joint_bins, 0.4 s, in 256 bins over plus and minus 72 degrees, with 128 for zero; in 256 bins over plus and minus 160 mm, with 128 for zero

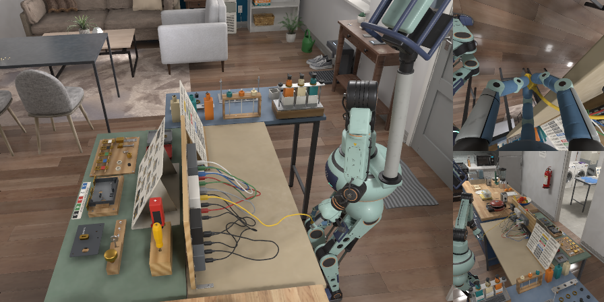R joints -65 41 127 -73 37 150, 237 284 829, 42 -25 -87, 87 -18 47, 8, tips 0 -8 144, 13 6 146, -12 5 146. Torso joints 293. Base. Camera 701 1352 1965, -8 -82 -57, -99 11 -2

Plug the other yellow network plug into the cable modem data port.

131 105 126 154 137 87 0 128 127 129 128 128 128 128 129 128 128 128 128 128
